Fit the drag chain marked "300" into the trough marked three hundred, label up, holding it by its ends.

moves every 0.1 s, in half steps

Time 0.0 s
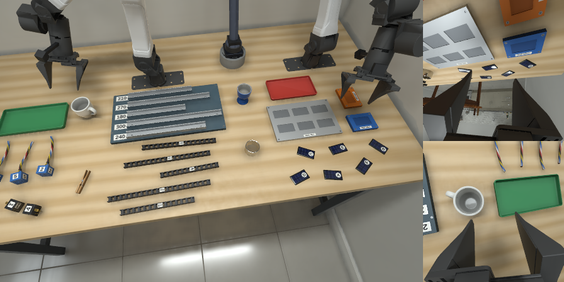C563 R380642374477585452410463478075 L611642358490582443594490468075

R500500500500500500461 L500500500500500500461
R503500497503494501500 L497498497500502500500
R506498489506486504500 L488496492500504500500
R512494476512470508500 L476490484501508502500
R521490461519452514500 L459484473501512502500
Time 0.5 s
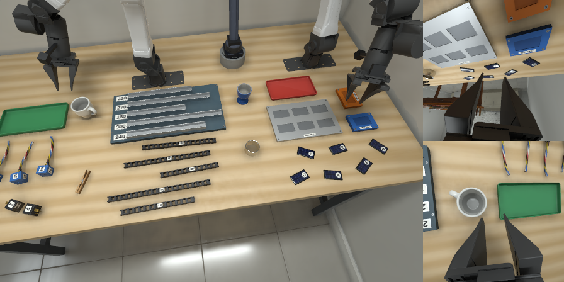C563 R381642371480586454415462465036 L608641356487582444593491465036

R531486444525432520500 L444480462499518503500
R540486432529416525500 L429480453499522503500
R547488423532406526500 L422482450499524503500
R550490420532402526500 L418484447499526503500
R552492419529402525500 L416488447499526503500
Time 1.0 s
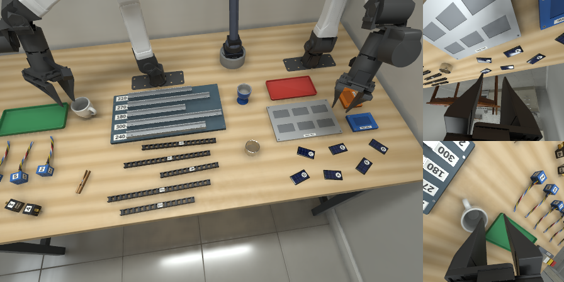C563 R391639354491593465468464412036 L591637345475581447585492448036

R551494417528402526500 L416492446500524504500
R551498417527400524500 L414494446500526504500
R552500415527398524500 L415496444499526503500
R552502415527396524500 L412500443499526503500
R552504415527396524500 L410504443500526504500
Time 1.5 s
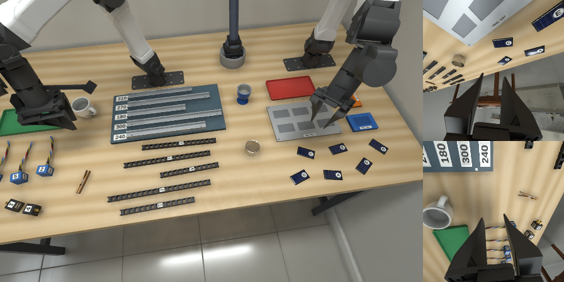C563 R402639334494598480550486415036 L571636332463580452573494432036

R552508415527394524500 L411508445501528504500
R552510415528394521500 L413510449501528504500
R551514417528394521500 L413514451501528504500
R548516420528394521500 L417520454503526503500
R547518425528394521500 L419524455503526503500
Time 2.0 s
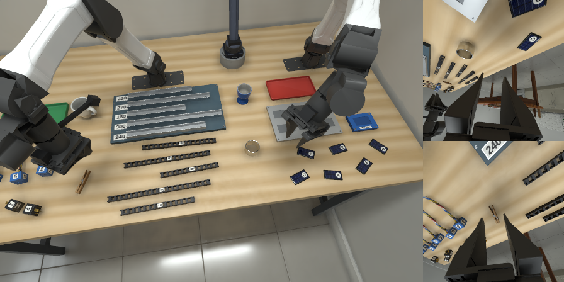C563 R413642314487599493598512483036 L551639320452579462558496419036

R546520426528394521500 L420528457501526504500
R542524432530394520500 L424528461501526504500
R537524436530396520500 L428528464503526503500
R533528442530400520500 L433530467503526503500
R529530448529404519500 L436532470503526501500
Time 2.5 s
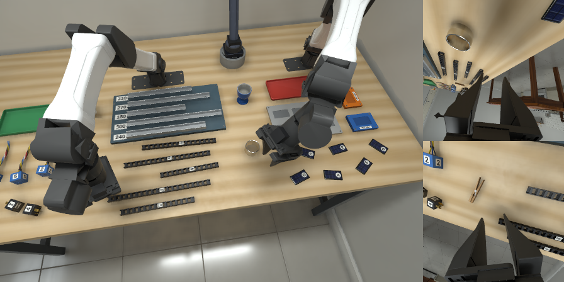C563 R422647298474596499574521564036 L535645310443577473540498409036

R524530454530406520500 L442534474503524501500
R521524457528406521500 L445534477503524503500
R517524463526408522500 L449534481503524503500
R514530471529410523500 L455536486503522503500
R511528478525420520500 L460536490503520503500
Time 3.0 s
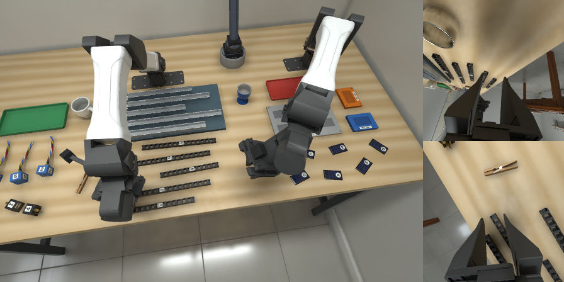C563 R426653290461592496513510599036 L524652305437576483525499403036

R509522484520438518500 L465536493503516503500
R506516487512460513500 L472532494503512501500
R503518492505480507500 L479526496500506500500
R501512497 L487518499500502500500
L492510501
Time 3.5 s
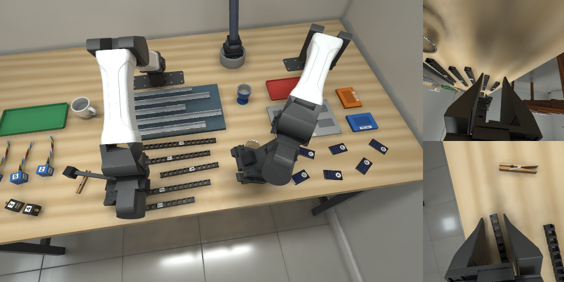C563 R427660288455589493483499599036 L518657303435575488518499402036

R504496499
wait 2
R501498497500498500500 L496512506
R499500498 L493512509
R503506497500494500500 L487516512502500499500
R502514495503492501500 L481520512498498501500
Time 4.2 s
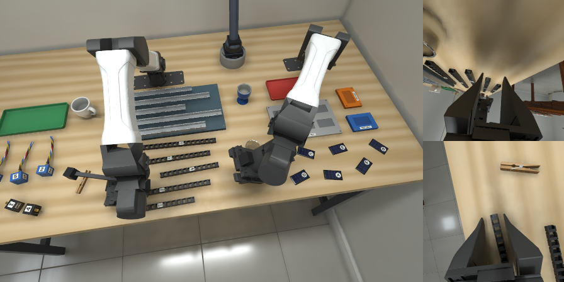C563 R427661288455589493481499598036 L516660304435575488518500402036

R501520497504490500500 L480516510
R501520497504490499500 L483508507495498504500
R502522499 L488506503495498504500
R500520500502496499500 L492508501
R498516501 L494510500
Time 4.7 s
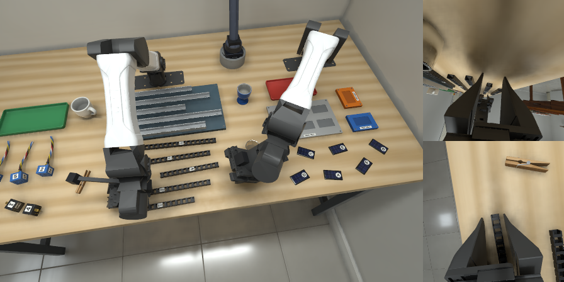C563 R427664287456589492476497597036 L514663306435574486519499402036

hold
hold
hold
R496510501503502501500
R494512502
R494510502501502502500
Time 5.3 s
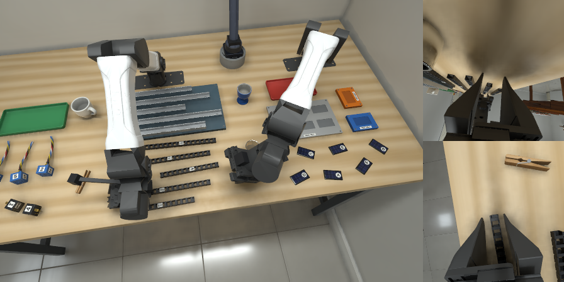C563 R427666287456589493476496597036 L514663306434574486519499402036

hold
hold
R494508502503502501464
hold
hold
hold
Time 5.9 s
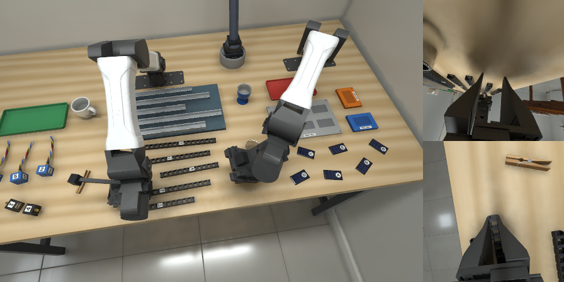C563 R427666287456589492476497597015 L514663306434574486519499402036

hold
hold
R507508508503500501500
R524506512 L491506499
R549504515 L490504497494500502500
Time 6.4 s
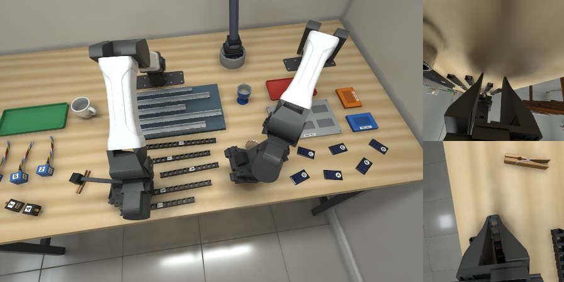C563 R429666288455589492477497597014 L514663306434574486520499402036

R576502517502500499500 L490500496
R588502516 L490500496493502503500
R582502512
R559502508 L491502499
R539502506
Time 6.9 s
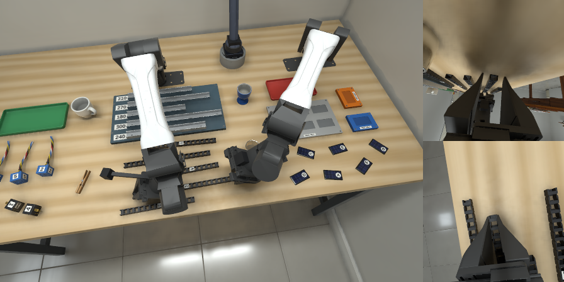C563 R446666291455589492477496597014 L513663305434573484520497402036

R523502504
hold
hold
hold
L493500499497502499464
hold
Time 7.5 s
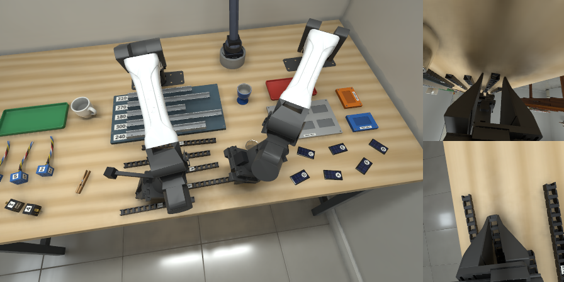C563 R447665291455589492477497597014 L513663305434573484519497402032

L493500499
L494502500498500501500
R504504500
hold
hold
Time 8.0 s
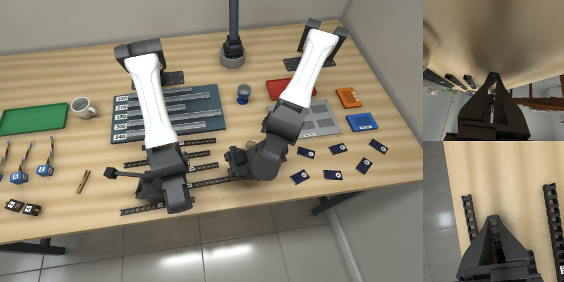C563 R448665291455589493476496597014 L513663305434573484520496402014

hold
R504492500 L494490502
R503478503 L495478504
R501468513 L494468513
R497462525 L491458525500502500500
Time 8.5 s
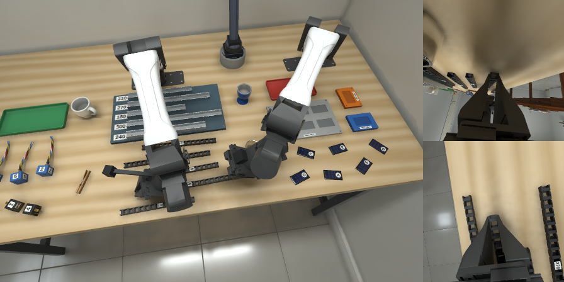C563 R447662292455589493476495597014 L513661307434573484520497402014

R492456540 L488448539499502498500
R491454553496502500500 L487446553
R486458572496502501500 L483452569500502494500
R482464589 L479458582501502491500
R479472597497500503500 L476468590501500491500
